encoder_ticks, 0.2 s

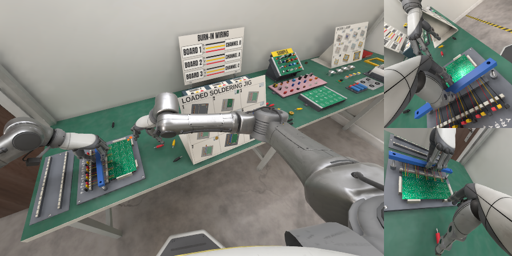R joints 60 25 -68 109 49 -63 28, 550 122 71, 0 0 -100, 41 91 0, 104, tips 9 -10 133, 25 112 135, 6 113 135, -11 113 131. L joints 17 72 -24 124 91 -62 -32, 493 323 62, -1 2 -100, -30 95 2, 12, tips 16 -36 134, 26 -64 135, 6 -64 135, -11 -63 131. Torso joints 711. Base. Camera 133 -9 597, 65 -10 -75, -15 -99 0
2732,2334,1270,3292,2601,1327,2363,104,9,-10,133,25,112,135,6,113,135,-11,113,131,2247,2869,1773,3459,3078,1342,1688,12,16,-36,134,26,-64,135,6,-64,135,-11,-63,131,711,0,0,2048

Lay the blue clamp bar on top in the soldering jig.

2732,2334,1270,3292,2601,1327,2363,104,9,-10,133,25,112,135,7,113,135,-11,113,131,2247,2869,1773,3459,3078,1342,1688,1,19,-74,116,22,-43,126,6,-54,130,-11,-57,129,711,0,0,2048
